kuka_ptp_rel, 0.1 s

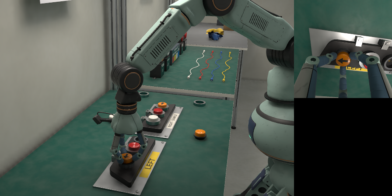R joints -40 51 77 -6 46 157, 450 390 856, 1 0 -100, -39 -92 -1, 35, tips 0 -26 146, 23 13 146, -21 12 145. Torso joints 291. Base. Camera 160 1222 1368, 25 -91 -34, -96 -27 1

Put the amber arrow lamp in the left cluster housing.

GRIP(44.8)
SET_thumb({thumb_x 0.0, thumb_y -5.0, thumb_z 0.2})
SET_index({index_x 4.0, index_y 2.5, index_z 0.2})
SET_middle({middle_x -4.4, middle_y 2.9, middle_z 0.2})
